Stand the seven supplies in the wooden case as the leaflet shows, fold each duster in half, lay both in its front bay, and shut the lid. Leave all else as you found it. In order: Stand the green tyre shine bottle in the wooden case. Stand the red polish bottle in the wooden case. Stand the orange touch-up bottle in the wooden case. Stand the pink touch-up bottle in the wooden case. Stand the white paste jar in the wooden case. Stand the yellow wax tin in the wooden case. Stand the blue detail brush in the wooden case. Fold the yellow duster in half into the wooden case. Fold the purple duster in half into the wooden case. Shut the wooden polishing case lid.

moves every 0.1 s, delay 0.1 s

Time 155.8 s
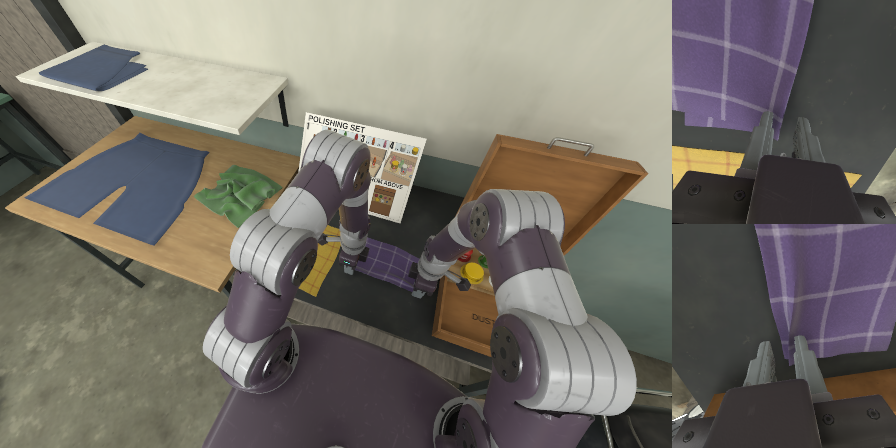C554 R563692328500600500536500593024e561571300 L514693347500600500464500407024e501569328 E521554

R495470494500500500505 L495470495500500500505
R489464504 L488464504
R479463511500500500522 L478463510499500500522
R467471517 L466470516
R459481520499500500509 L458481520500500501508
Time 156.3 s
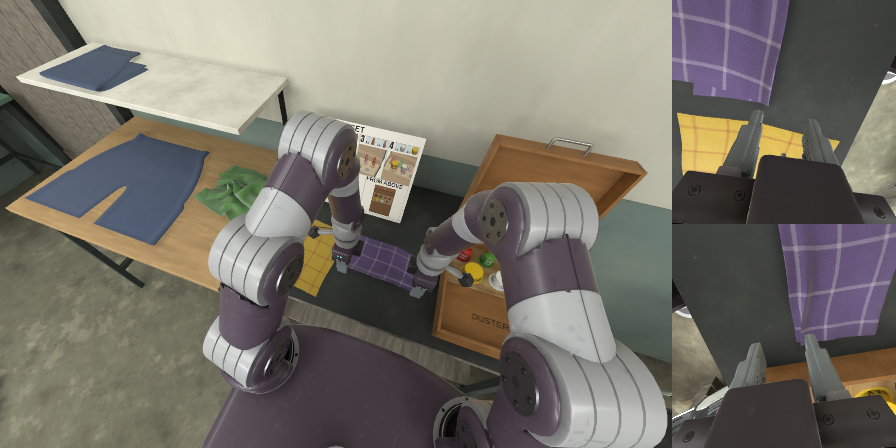C554 R557677327500600501536499593051e556559292 L508678346501600500464501407052e494556321 E521554

R455491522 L453492522500500501500
R454497523 L452498523
R453500522 L452500523
R453501522 L452500522
R453501522 L452501522
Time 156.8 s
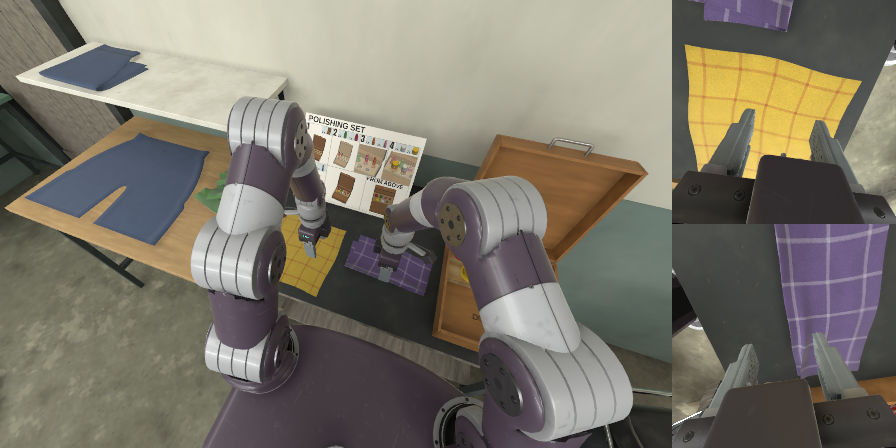C554 R535672338501600499536500593060e544561295 L485673357501600500464500407060e478554325 E521554

R453501522 L452501522
R453501523 L452501522
R453502523501500501500 L452501522
R454502522502500501500 L453501522
R456501521504500502500 L455500521
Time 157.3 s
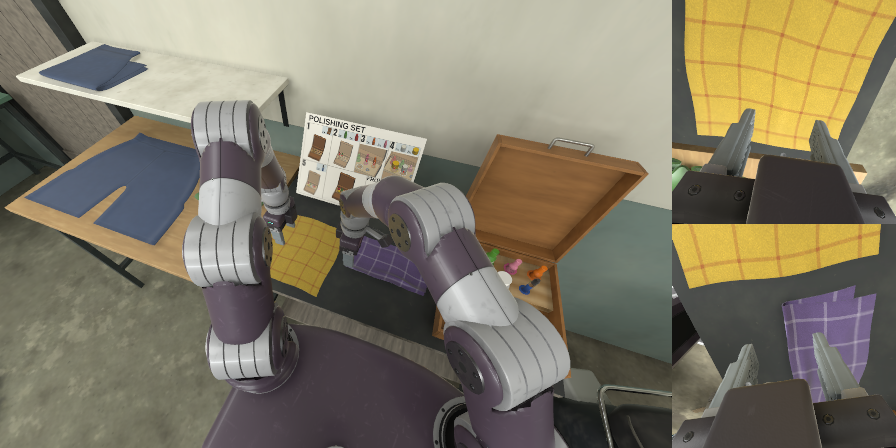C554 R511673349501600499536500593060e531571301 L461674368501600499464500407060e463558330 E521554

R463501518505500503500 L462500517
R472500514504500503500 L471500513
R484500508503500502500 L484500507
hold
hold
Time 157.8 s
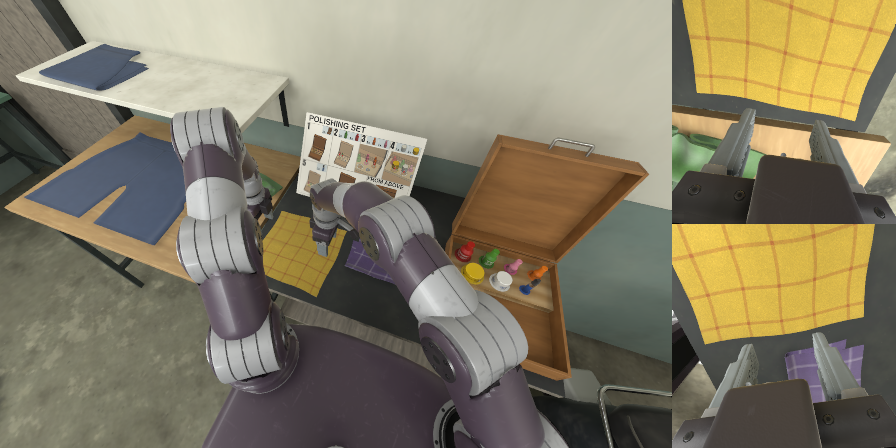C554 R495674358498600504536497593060e524580303 L444674377501600500464500407060e454563334 E521554

hold
hold
R501510499499500500500 L502510500
R501523498498500499500 L503522500
R502533498497501499500 L504532500500501500500
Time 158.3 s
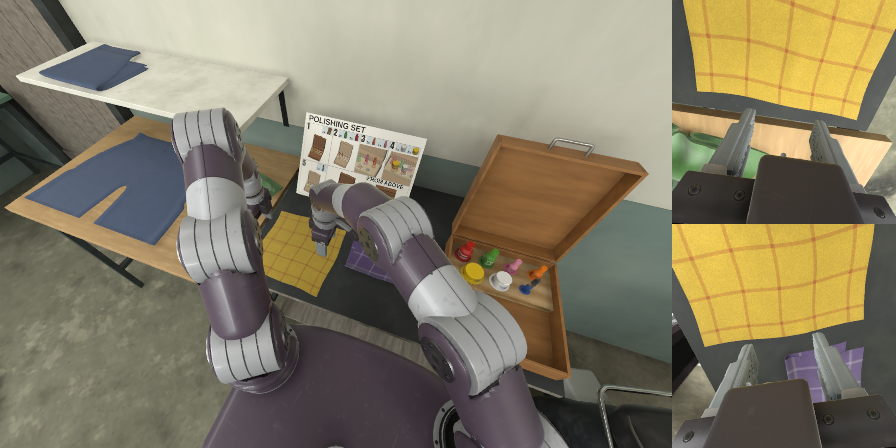C554 R494677358498600504536497593060e523583305 L444677377500600500464500407060e454566336 E521554

R501536498497501499500 L503535500
R502534497498501499500 L502534499501501500500
R501529497499501499500 L501529499501501500500
R501522498 L501521499
R500516498500500500488 L501515498500500500488
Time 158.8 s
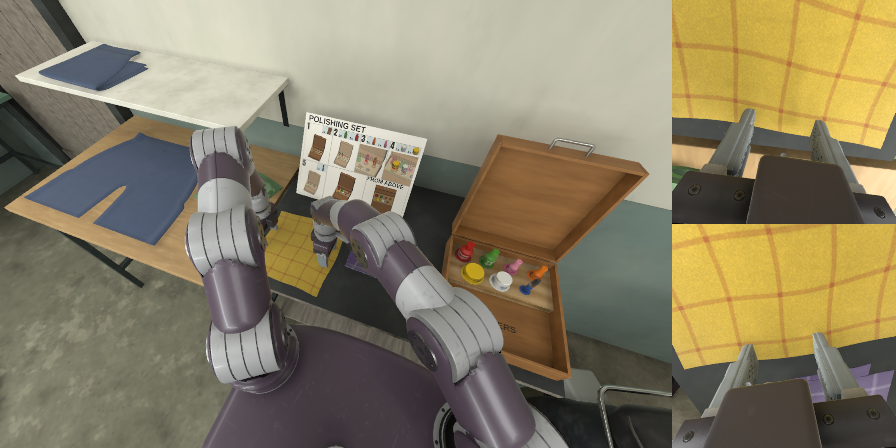C554 R495692357500600500537500593060e521595307 L445693377500600500463500407060e453576341 E521554

R501508499 L500507499
R500505499501500500490 L500503498500500500484
R501505498500500500490 L500504498
R501506498500500500490 L500504498500500500490
R501505499500500500490 L500504498499500500490
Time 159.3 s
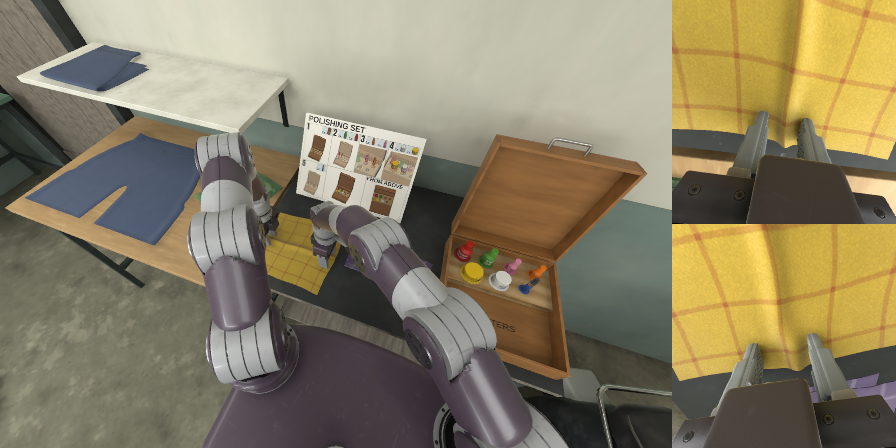C554 R494696358500600500537500593042e520598308 L445697378500600501463500407033e452579343 E521554

R501505499500500500490 L500503498499500500490
R501504499500500500490 L501503498499500499490
R501504499500500500490 L501502498500500499490
R501503498500500500490 L500502498500500500493
R501503498500500500490 L500502498499500500493
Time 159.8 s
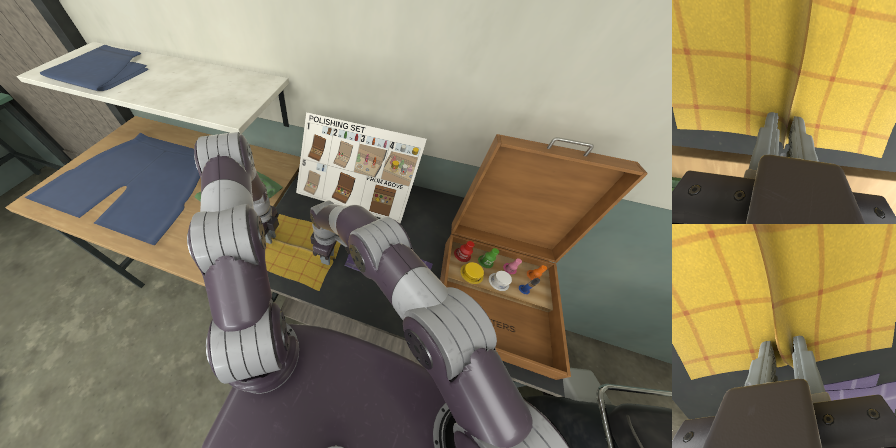C554 R494696358500600500537500593022e521598308 L445697378500600501463501407014e452579343 E521554

R501504498500500500490
R501504499500500500494 L501502499500500500495
R501503499500500500494 L501502499500500500500
R501504499500500500495
R501504499500500500495
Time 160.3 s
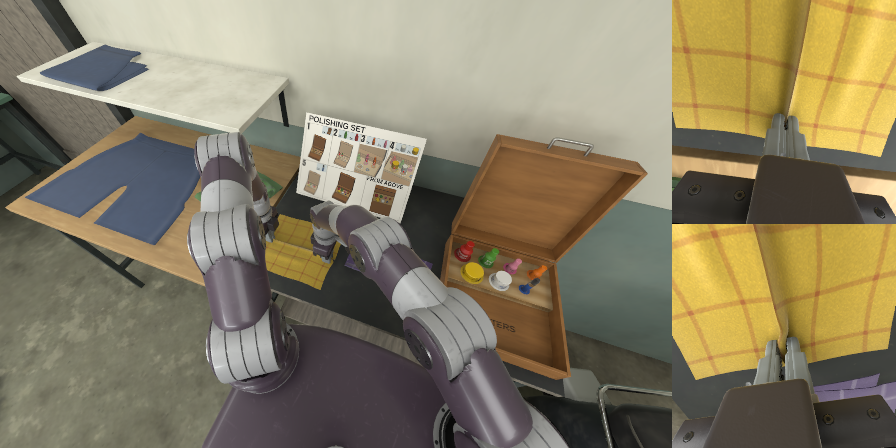C554 R494696358500600500537499593009e521598308 L445697378500600500463500407002e453579343 E521554

hold
hold
R501490500 L501489500
R500474503502500501500 L502474501
R500458505504500502500 L503458501
R500449505505499502500 L504449499500499500500
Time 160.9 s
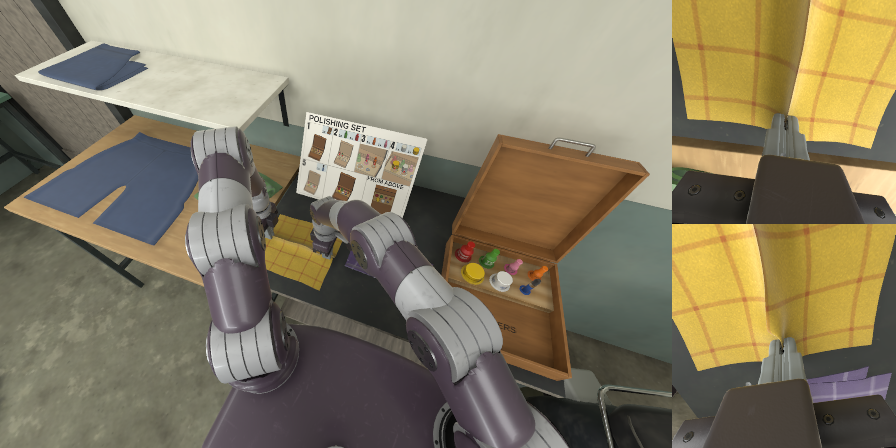C554 R494689358499600502537498593003e521594306 L445690378500600500463500407002e453575340 E521554

R501445505505499502500 L505445500
R504446505505499503500 L507446501499499500500
R514450501 L516450499499499500500
R526455495 L526455495
R538465489499500499500 L537464488
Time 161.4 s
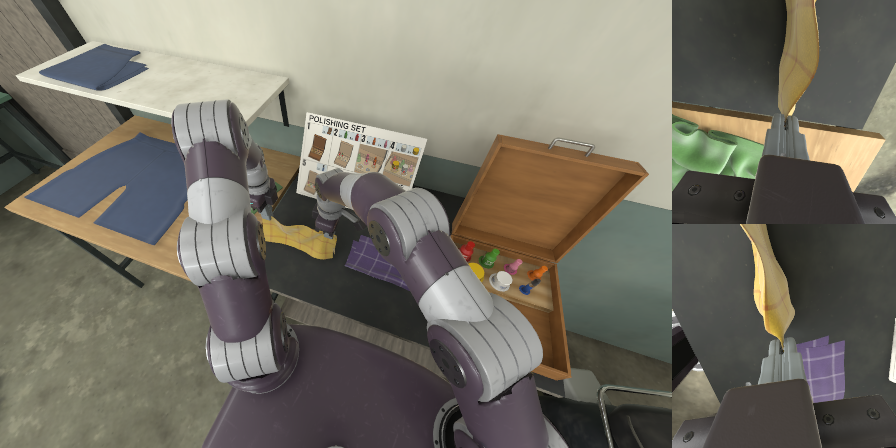C554 R498663361495599510536492593003e526574301 L450664378500600501464501407002e458558331 E521554

R545474484497500498500 L545473484
R549482481496500497500 L549481482
R551487480495500497500 L550486481
R551489480495500497500 L551489481
R552490479496500498500 L551490481
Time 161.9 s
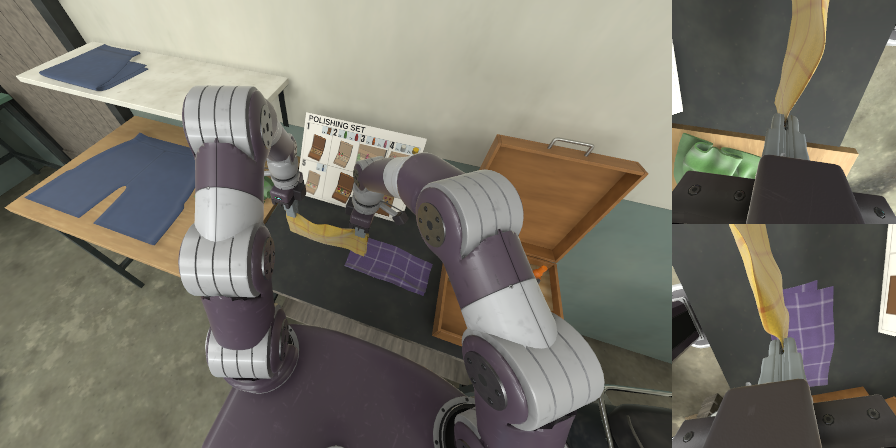C554 R521652353498600505536496593003e538559294 L473653371499600501464500407002e469547321 E521554

R552490479497500498500 L551490480
R552490479 L552490479
R551490480498500499500 L552490480
R551491480 L551490480
R552492480 L551491481
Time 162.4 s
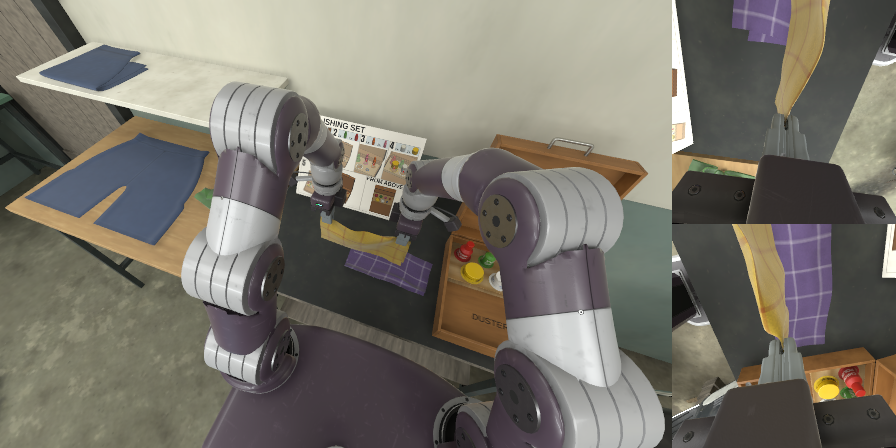C554 R550647342499600502535499594003e553549285 L502648360500600500464500407002e483543312 E521554

R552493480499500499500 L551492481
R551494480 L552494480
R551496480499500499500 L552495480500500499500
R551497480 L551497480
R551498480 L551498480
